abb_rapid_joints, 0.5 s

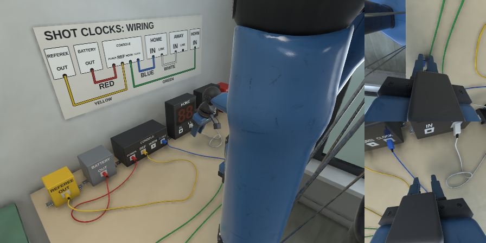R joints -5 5 97 -2 -80 5, 546 -179 111, 37 0 -93, 0 -100 0, 31. L joints -56 -9 102 0 -93 145, 247 -32 45, 0 0 -100, 100 -1 0, 14. Torso joints 787. Base. Camera -6 448 640, 63 -61 -49, -71 -71 -3
T_ROB_R: MoveAbsJ [-5.4,4.6,96.8,-2.0,-79.7,5.4], vmax, fine, tool0;
T_ROB_R: g_MoveTo 30.9;
T_ROB_L: MoveAbsJ [-56.1,-9.0,102.3,0.0,-93.3,145.5], vmax, fine, tool0;
T_ROB_L: g_MoveTo 13.9;
Set_torso [786.9];
Set_base [0.0,0.0,0.0];

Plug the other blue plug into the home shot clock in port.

T_ROB_L: MoveAbsJ [-56.2,-8.7,96.9,0.0,-88.2,147.1], vmax, fine, tool0;
Set_base [0.1,0.0,0.0];
